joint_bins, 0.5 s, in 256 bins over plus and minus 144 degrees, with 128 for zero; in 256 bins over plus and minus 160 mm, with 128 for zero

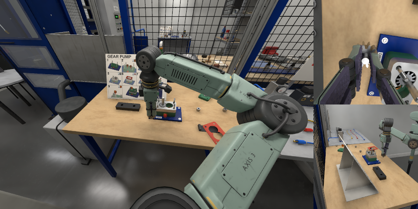R joints 47 109 -65 117 115 -101 -27, 604 110 950, 6 2 -100, 97 21 6, 12. Torso joints 554. Base. Camera 240 16 1295, 76 14 -63, 18 -98 0

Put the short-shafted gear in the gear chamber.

127 129 129 112 125 121 96 1 129 128 128 128
